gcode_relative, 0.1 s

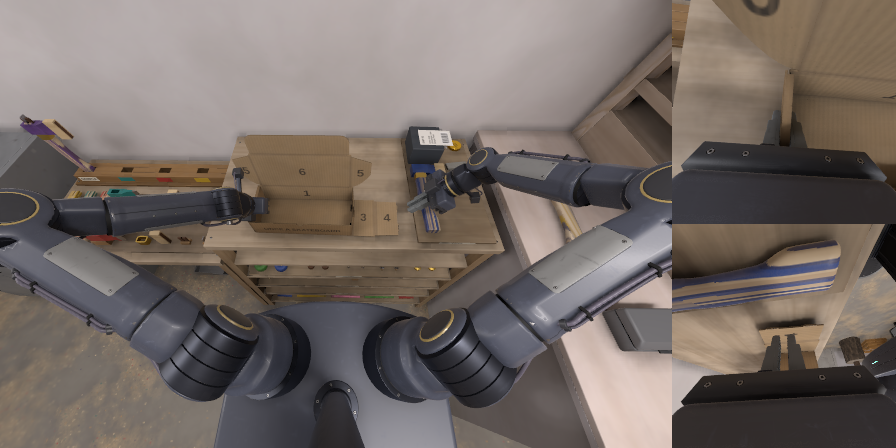R 465 -225 72, 3 57 -82, -100 5 0, 9. L 494 255 22, 55 -6 -83, -4 -100 5, 9. Base. Head 1 60. Camera 39 0 694, 50 1 -86, 2 -100 0

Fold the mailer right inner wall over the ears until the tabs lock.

T1 G91 G1 X0.3 Y5.9 Z-12.0 A0.2 B0.1 C0.0 S6.2
T2 G91 G1 X0.0 Y0.1 Z0.0 A-0.3 B0.1 C0.0 S0.0
